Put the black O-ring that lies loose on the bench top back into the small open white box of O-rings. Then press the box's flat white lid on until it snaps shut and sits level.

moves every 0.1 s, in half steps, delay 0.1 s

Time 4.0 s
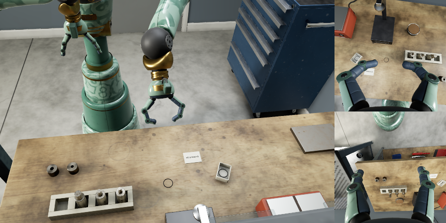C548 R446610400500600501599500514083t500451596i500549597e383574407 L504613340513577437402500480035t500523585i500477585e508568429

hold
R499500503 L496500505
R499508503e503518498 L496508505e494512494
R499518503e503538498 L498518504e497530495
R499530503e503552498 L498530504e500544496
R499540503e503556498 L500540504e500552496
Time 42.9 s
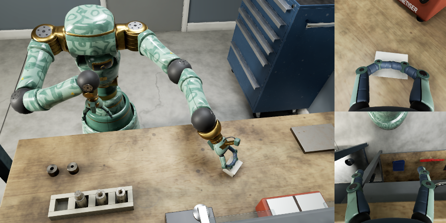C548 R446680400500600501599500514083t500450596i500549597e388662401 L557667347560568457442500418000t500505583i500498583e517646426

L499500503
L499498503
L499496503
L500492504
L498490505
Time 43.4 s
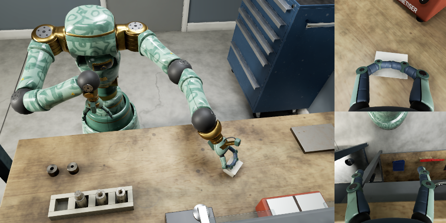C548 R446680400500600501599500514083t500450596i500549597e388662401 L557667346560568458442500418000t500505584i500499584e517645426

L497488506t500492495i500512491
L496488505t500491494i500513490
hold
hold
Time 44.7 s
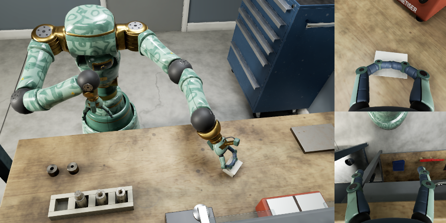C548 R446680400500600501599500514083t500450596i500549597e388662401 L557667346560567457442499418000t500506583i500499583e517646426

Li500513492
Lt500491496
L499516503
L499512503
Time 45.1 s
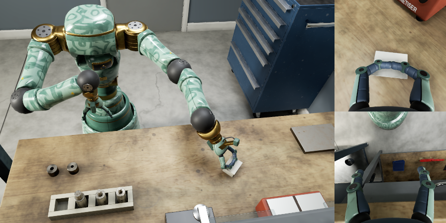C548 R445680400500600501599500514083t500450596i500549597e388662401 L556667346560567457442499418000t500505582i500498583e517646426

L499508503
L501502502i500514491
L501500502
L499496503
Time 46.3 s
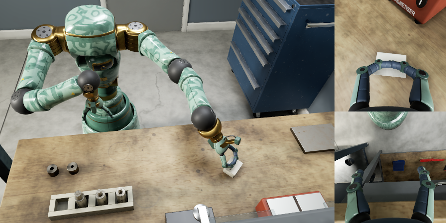C548 R446680400500600501599500514083t500450596i500549597e388662401 L557665346560568458442500418000t500505584i500499585e517645426

Lt500493495i500511492
Lt500498498i500504497
L496494505t500499499i500503498
L494482506
L491466508t500499499i500502498
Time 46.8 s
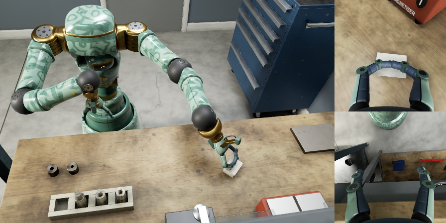C548 R446680400500600501599500514083t500450596i500549597e388662401 L557665346560568458442500418000t500506584i500498585e517644426

L486450512t500505501i500495501
L481438515t500517502i500481503
L475442521t500524501i500473502
L472452523t500520500i500476501
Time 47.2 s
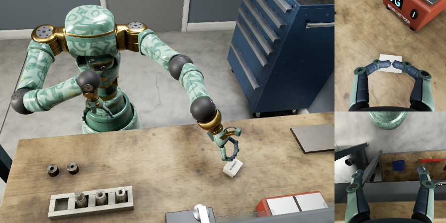C548 R446680400500600501599500514083t500450596i500549597e388662401 L555656348560568458442500418008t500512586i500493586e518641427

L475466521
L479476516i500494499
L487488510
Lt500499500
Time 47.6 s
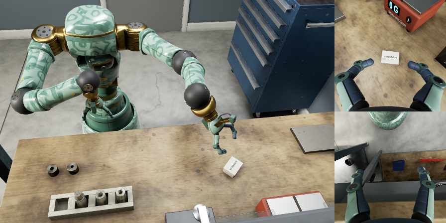C548 R446680400500600501599500514083t500450596i500549597e388662401 L550648351560568458442500418050t500532586i500470587e521638430

hold
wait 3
L498498501
hold
hold
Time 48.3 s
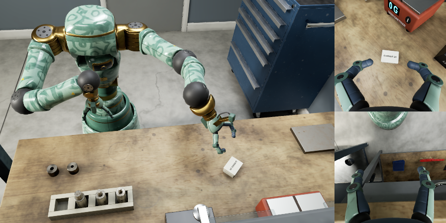C548 R446680400500600501599500514083t500450596i500549597e388662401 L550648351560568458442500418049t500531586i500470587e521638430

hold
hold
hold
hold
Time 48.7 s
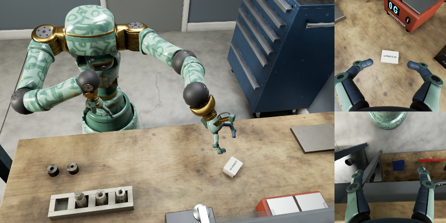C548 R446680400500600501599500514083t500450596i500549597e388662401 L550648351560568458442500418049t500531586i500470587e521638430

hold
hold
hold
hold
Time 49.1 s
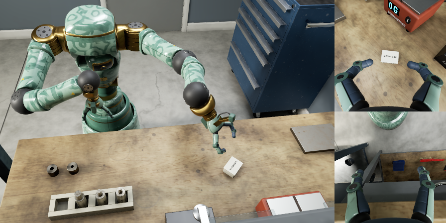C548 R446680400500600501599500514083t500450596i500549597e388662401 L550648351560568458442500418049t500531586i500470587e521638430

done
